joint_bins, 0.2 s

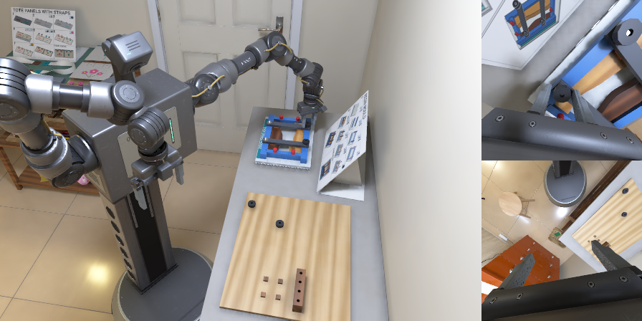R joints 162 16 -125 122 -42 52 -163, 364 -130 494, 0 0 -100, 0 100 0, 110. L joints 36 98 -89 66 -41 25 -136, 156 819 81, 0 0 -100, -44 -90 0, 40. Torso joints 800. Base. Camera 1041 -512 1282, -52 52 -67, 71 70 -1

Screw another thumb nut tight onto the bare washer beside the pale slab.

128 128 128 128 128 128 128 255 137 127 122 127 124 127 203 93 128 128 128 128
